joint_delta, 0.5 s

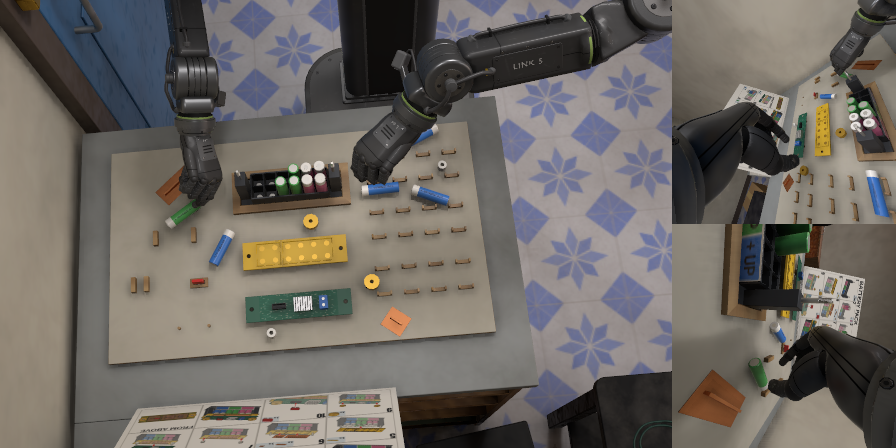R joints -21 30 5 113 10 -39 -33, 439 -385 60, 39 -57 -72, 82 57 0, 13, tips 13 22 104, 13 58 106, 5 36 62, -8 34 55, -18 33 50. L joints 71 25 -90 108 40 -48 37, 482 -79 202, 19 -11 -98, -52 83 -20, 11, tips 13 -23 105, 13 -56 106, 5 -37 62, -8 -34 55, -18 -33 50. Torso joints 871. Base. Camera 960 -101 1364, -32 -3 -95, 7 100 -6

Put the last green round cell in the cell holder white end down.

R501486494488479514497501t500501500i500499500m500500500r500500500l500500500 L500500500500500500500501t500500500i500500500m500500500r500500500l500500500 B500500500
